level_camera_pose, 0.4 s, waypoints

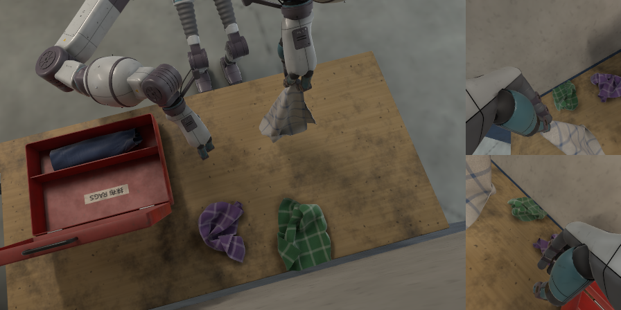R -139 1038 363, -1 100 0, 53 1 -85, 25, tips 21 35 153, 30 81 155, 5 81 155. L 113 766 427, 1 100 0, -30 0 95, 0, tips 20 -50 154, 30 -61 154, 5 -65 155. Base. Camera 2020, -3 96 29, 100 4 0
R465759341499600500553501415025t500500500i500500500m500500500 L528692357501600500470500595000t500500500i500500500m500500500 B500500500

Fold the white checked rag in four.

R465760341499600500553500415026 L529692357500600499470501595000t506464484i499521490m502513494
